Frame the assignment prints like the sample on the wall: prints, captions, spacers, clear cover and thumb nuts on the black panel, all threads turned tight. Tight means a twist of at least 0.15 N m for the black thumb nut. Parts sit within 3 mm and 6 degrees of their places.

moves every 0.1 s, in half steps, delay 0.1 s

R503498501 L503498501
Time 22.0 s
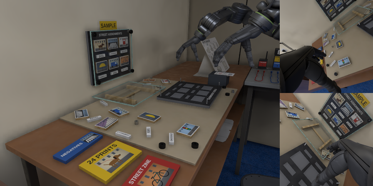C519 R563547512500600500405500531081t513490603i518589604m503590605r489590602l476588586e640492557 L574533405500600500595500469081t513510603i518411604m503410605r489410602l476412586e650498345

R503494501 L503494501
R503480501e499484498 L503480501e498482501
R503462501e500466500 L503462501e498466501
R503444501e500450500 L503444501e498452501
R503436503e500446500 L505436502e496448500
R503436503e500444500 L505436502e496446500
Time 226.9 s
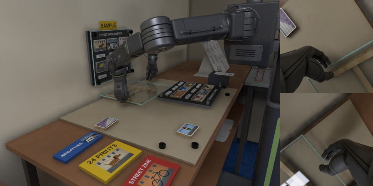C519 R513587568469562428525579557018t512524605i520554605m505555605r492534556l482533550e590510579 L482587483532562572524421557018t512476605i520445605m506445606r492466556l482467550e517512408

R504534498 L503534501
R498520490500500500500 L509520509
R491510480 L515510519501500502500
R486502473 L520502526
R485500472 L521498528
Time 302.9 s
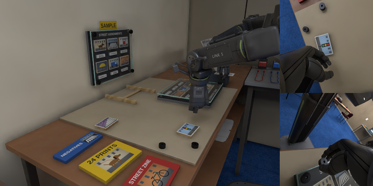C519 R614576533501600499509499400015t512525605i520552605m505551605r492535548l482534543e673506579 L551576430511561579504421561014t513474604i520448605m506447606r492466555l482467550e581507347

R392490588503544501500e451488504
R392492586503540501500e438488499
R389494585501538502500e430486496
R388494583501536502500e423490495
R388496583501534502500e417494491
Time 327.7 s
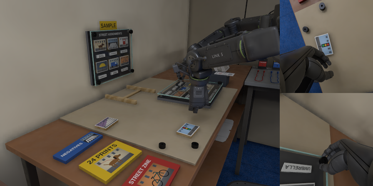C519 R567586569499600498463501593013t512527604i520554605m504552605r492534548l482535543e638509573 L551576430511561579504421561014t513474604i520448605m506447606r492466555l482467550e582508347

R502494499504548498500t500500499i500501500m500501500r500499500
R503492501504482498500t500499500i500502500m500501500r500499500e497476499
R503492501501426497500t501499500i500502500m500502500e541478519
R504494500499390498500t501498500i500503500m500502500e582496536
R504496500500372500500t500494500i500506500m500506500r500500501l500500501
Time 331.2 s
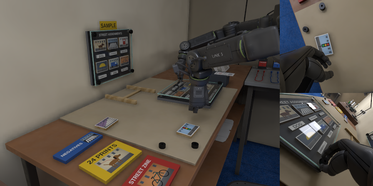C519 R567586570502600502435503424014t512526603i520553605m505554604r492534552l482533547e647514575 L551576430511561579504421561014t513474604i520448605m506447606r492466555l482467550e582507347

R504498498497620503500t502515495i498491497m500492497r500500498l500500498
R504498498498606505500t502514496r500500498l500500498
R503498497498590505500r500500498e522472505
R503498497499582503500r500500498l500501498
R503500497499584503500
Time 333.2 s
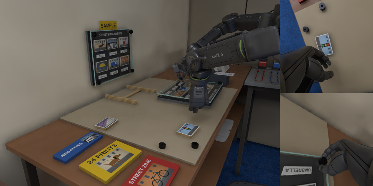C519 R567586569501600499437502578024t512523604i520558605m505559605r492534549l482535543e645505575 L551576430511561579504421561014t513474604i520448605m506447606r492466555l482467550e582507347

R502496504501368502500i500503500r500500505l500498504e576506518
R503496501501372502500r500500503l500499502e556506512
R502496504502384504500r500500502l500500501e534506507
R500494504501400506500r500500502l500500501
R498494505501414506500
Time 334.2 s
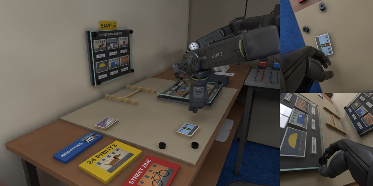C519 R567586570502600501418503443031t512518604i520561605m505561605r492533555l482533550e651511577 L551576430511561579504421561014t513474604i520448605m506447606r492466555l482467550e581507347

R499496494497366503500t500502500l500499500
R499498494496364502500t501503500m500499500l500499500
R502496495498386501500t501509498i500495499m500495499r500501499l500500499e390520451
R502496495498428501500t500501500i500499500m500499500r499500500l500501500
Rt500498501i500501500
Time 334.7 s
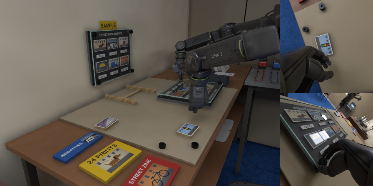C519 R567586569500600500486500401020t513524604i520556605m505557604r492534555l482533549e633517569 L550576430511561579504421561014t513474604i520448605m506447606r492466555l482467550e582507347

Rt499496501r500500501l500500501
R503498501502496499500
hold
hold
hold
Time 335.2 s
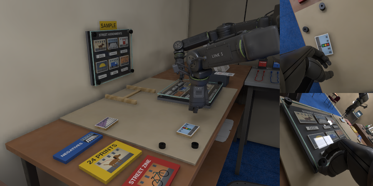C519 R567585569500600500492500400026t512520605i520558605m505559605r492534555l482533550e631517568 L551576430511561579504421561014t513474604i520448605m506447606r492466555l482467550e582507347

R504502498t500504500i500497500m500498501
R504506498t500506500i500495500m500496501
Rt500506500i500495500m500495500
R502502499500506500500t500501500i500499500m500499500
R502500499500536500500t501509497i500496499m500496498r500500499l500500499
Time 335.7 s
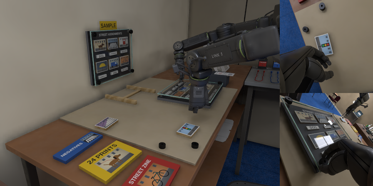C519 R567586569500600500491500400018t512524605i520554605m505555605r492534555l482533550e631518568 L551576430511561579504421561014t513474604i520448605m506447606r492466555l482467550e582507347

R502500499500572500500t502519493i499491497m499491496r500500497l501500498
R502498499500600500500t503528488i498487495m499487494
R504498498498614501500i498487495l501500498e599472539
R504498498499618503500i498486495m500488495r500500498l501500498
R504498498499618503500r500500498
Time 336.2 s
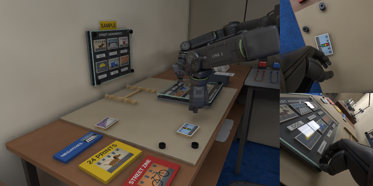C519 R567587570501600501434501425013t512528604i521553605m504553604r492534552l483533547e647514575 L551576430511561579504421561014t513474604i520448605m506447606r492466555l482467550e582507347

R504498498499610503500t504524489i497487495m500489495r500500498l500500498
R504498498499600503500t504522491i497488496m500489496r500500498l500500498
R503498497499586503500t503519492i497490496m500491496r500500498
R501498497498578501500t502517494i497490497r500500498l500500498
R503498497498578501500t502516494i497491497m500492496
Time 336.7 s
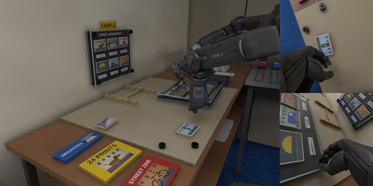C519 R567587569501600501401501484013t512528604i521553605m505553605r492534549l483533545e655507578 L551576430511561579504421561014t513474604i520448605m506447606r492466555l482467550e581507347

R501498497498582501500t502515495m500492497r499501498l500501499
R502498499499594503500m500492497
R502498499501606502500t504516495i498489497m500491497
R500498500502606504500t504517494m500490496r500501499l500501499
R500498500502602504500i498488496
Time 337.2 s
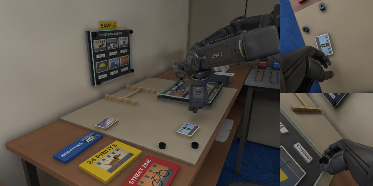C519 R567587569501600499411501546014t512528604i520554605m505554605r491535548l482534543e654509577 L551576430511561579504421561014t513474604i520448605m506447606r492466555l482467550e581507347

R500498500501594502500t503516494m500491496r500501499
R502498499502590499500t502515495i498489497m500492497r500501500l500501500e435504483
R502498499502588499500t502515495i499490497m500493497
R502498499502588499500r500501500e425498474
R502498499502588499500t503514495e418486469
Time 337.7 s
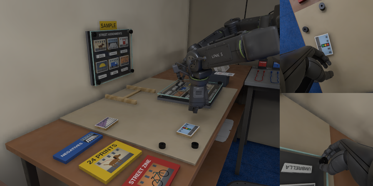C519 R567587569500600499456500590014t512527604i520553605m505553605r492536547l482535543e642511574 L551576430511561579504421561014t513474604i520448605m506447606r492466555l482467550e582507347

R502498499500584500500t503513496i498491497m500494498e414470464
R502498499500560500500i498492497
R503496501502534499500
hold
Rt504511497i498493498m500495498
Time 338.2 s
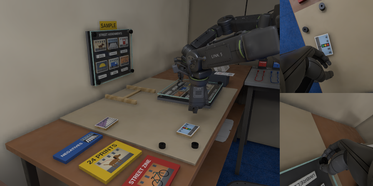C519 R567586569500600500493500600014t511527604i520553605m505553605r492536547l482535543e632507570 L551576430511561579504421561014t513474604i520448605m506447606r492466555l482467550e582507347

R502498499500502500500t504510497i498494498m500496498
R502498499t504512496i498493498m500495498
Rt504514496i499492498
Rt502507498i500496499m500497499
Rt500499500i500500499m499500500
Ri500501500m500501500
Rt500498500i499502500m500502500
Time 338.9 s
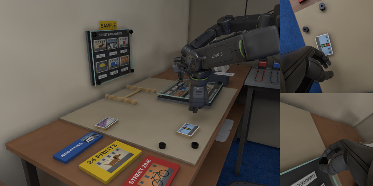C519 R567586569500600500494500600018t511524604i520555605m506555605r492536547l482535543e632507570 L551576430511561579504421561014t513474604i520448605m506447606r492466555l482467550e582507347

Rt500498500i500502500m500502500
Rt500497500i500503500m500503500
Rt500496500r500499501l500499501
Rt501497500m500502500r500500503l500500502
Rr500498505l500499503
Rr500499503l501498505
R503496501500478500500t501497500i500503500m500504500r500498503e507484506
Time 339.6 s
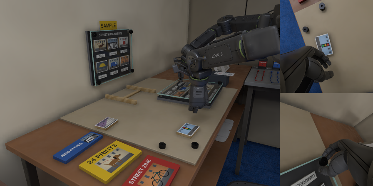C519 R567586569500600500494500600025t512520604i520558605m505558605r492535551l481535545e632507570 L551576430511561579504421561014t513474604i520448605m506447606r492466555l482467550e582507347

R503494501500438500500r500499503l500500502
R504492500500400500500i500503500l500500502
R506494499498376501500m500501500e597502540
R506494499500368500500t500499500r500500502
R504498500500366500500e596512527 Le499504503
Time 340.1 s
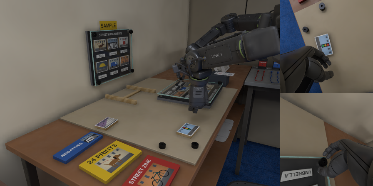C519 R567586569501600499444501583031t513518604i520561605m505562605r492533554l482533550e645505575 L551576430511561579504421561014t513474604i520448605m506447606r492466555l482467550e582507347

R503498501501368502500
R503498501499372503500e551502512
R501496502500384504500e534502507
R499494503500402504500e519508503
R497494503500414504500
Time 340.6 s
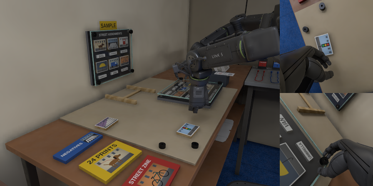C519 R568586569503600500401503510032t513517604i520562605m505562605r492533556l482533550e655506578 L551576430511561579504421561014t513474604i520448605m506447606r492466555l482467550e582508347

R497496503500420504500
R498496501499412503500
R500496500499398503500
R499496498497384503500t500501500m500499500
R498496495495374504500t500509499i499496500m500496499r500500499l500500499
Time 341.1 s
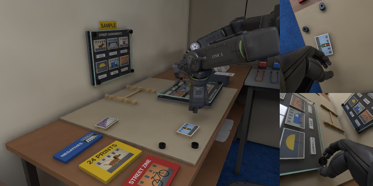C519 R568586570503600502414503450032t513517604i520562605m505562605r492533556l482533550e652512577 L551576430511561579504421561014t513474604i520448605m506447606r492466555l482467550e582508347

R498496495495368504500t500502500i500498500m500498500r500501500l501500500e394534464
R499496494496364502500t500507499i500496499m500497499
R500496496498386501500t501515496i499492498m499492498r500500498l500500498
R502494495498426501500t500502500i500499500m500499500r499500500l499500500
R503496497t500494501i500502501m500502501r500500501l500500501
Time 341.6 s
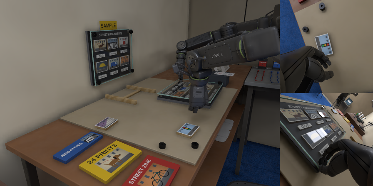C519 R567586570500600500482500402016t513526603i519555604m505555604r492534554l482533549e633518569 L550576430511561579504421561014t513474604i520448605m506447606r492466555l482467550e582507347

Rt499493501i501504501r500500501
Rt499494501
Rt499498500
Rt500501500
R502504499
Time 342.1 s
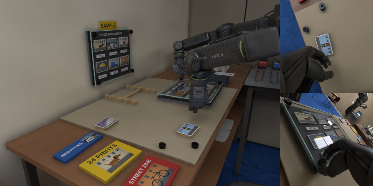C519 R567585569500600499492499400027t513519604i520559605m505559605r492534555l482533550e631518568 L551576430511561579504421561014t513474604i520448605m506447606r492466555l482467550e582507347

R502506499502500499500t500504500i500497500m500498500
R502506499t500505500i500495500m500496500
Rt500505500m500495500
Rt500504500i500495500m500495500
Rt500503499i500499500m500499500
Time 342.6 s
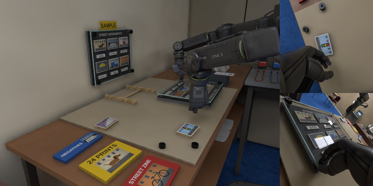C519 R567586569501600500492500400018t513524605i520554605m505554605r492534555l482533550e630518568 L551576430511561579504421561014t513474604i520448605m506447606r492466555l482467550e582507347

Rt501512496i499495498m500497498r500500498l500500498
Rt502522492i498491497m500492496
Rt503527489i498488496m499489495r500500497
R503498497501502502500i498488496m499489495l501500498
R503498497501512502500t503527488i498486495m499488495r500500498
R501498497500526500500r500500498l501500498
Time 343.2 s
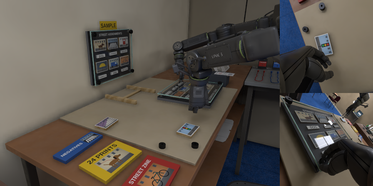C519 R567587570500600500491500400014t513526604i520552605m504553604r492534552l483533548e631518568 L551576430511561579504421561014t513474604i520448605m506447606r492466555l482467550e582507347

R501498497500548500500t502522491i498489496m500490496r500500498l500500498e538486522
R501498497500566500500t501516495i499493498m501493498r500500498l500500498
R501498497500578500500t501517494r500500498l500500498
R502498499498584501500t501514496i499494499m500494498r500500498
R502498499499586503500t502512497i499496499m499495498r500501498l500501498
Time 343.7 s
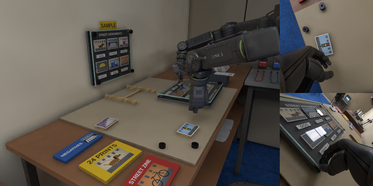C519 R567587569501600501454501411014t511526604i520551605m506553605r492533549l482533545e643515574 L551576430511561579504421561014t513474604i520448605m506447606r492466555l482467550e582507347

R502498499499588503500t504511497i499497499
R502498499501588502500
R502498499500584500500t505511497r499501499l500501499e541468512
R501498497499560503500t505510498
Rt506512496i498495498m500492497
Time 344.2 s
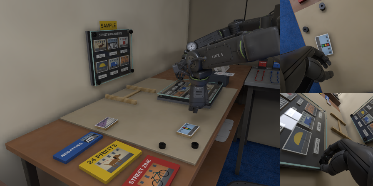C519 R567587569502600501412502452014t510527604i520552605m505554605r492535547l482535543e653510577 L551576430511561579504421561014t513474604i520448605m506447606r492466555l482467550e582508347

Rt506511496m500493497r500501500
Rt506513496m500493497
R500498500500502500500t507514495i499494498m500492496
Rt507519493i498492497m500490495
Rt508520492m500489495
Rt508521492i498491497
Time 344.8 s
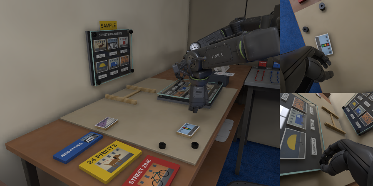C519 R567587569500600500408500460014t510526604i521551605m505554605r492536547l482535542e654510577 L551576430511561579504421561014t513474604i520448605m506447606r492466555l482467550e582508347

Rt504511497i499495499m500494498
Rt499500500i501500500m499500500
Rt500499500i500501500m500501500
R502498499t500498500i500502500m500502500
Rt501498500i499503500m500502500
Rt501498500i499503500m500503500
Rt501498500i500503500m500502500
Ri500501500
Rt501498500i500502500r500500501l500499503
Rt502498500m500501500r500498505
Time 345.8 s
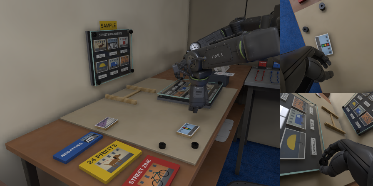C519 R567587569500600500408500461022t510522604i520556605m505558605r492536547l482535543e654510577 L551576430511561579504421561014t513474604i520448605m506447606r492466555l482467550e582508347

Ri500502500l500498505
Rr500499503l500499503
Rr500500502
Rr500500502l501500501
Rl501500501
Rr500500502l501500501
